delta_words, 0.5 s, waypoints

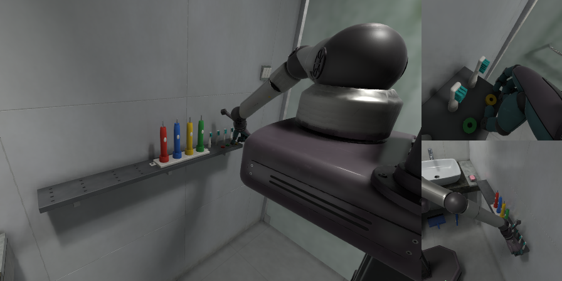R 163 412 1023, -20 97 16, 64 0 77, 17, tips 17 24 106, 17 70 108, 6 43 74, -10 40 66, -21 39 59. Base. Camera 415, 2 37 93, 100 -6 0

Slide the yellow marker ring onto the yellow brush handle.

R left 1 down 7 ccw 1 close 2t501502500i501497500m500500500r500500500l499500500 B500501500
